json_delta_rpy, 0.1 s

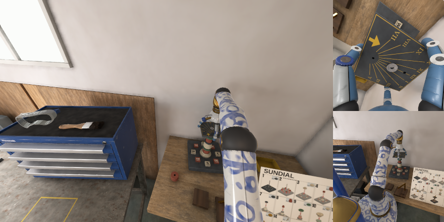R 644 19 266, 0 1 -100, 99 12 0, 139, tips 0 -65 150, 75 39 143, -74 38 144. Base. Camera 28 172 771, 82 19 -53, 23 -97 0

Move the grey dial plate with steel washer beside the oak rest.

{"arm": {"position": {"x": -1.4, "y": 0.1, "z": 8.1}, "rotation": {"roll": 0.0, "pitch": 0.1, "yaw": -0.5}, "grip": 0.87, "index": {"index_x": -1.0, "index_y": 0.7, "index_z": 0.1}, "middle": {"middle_x": 1.0, "middle_y": 1.4, "middle_z": 0.0}}}
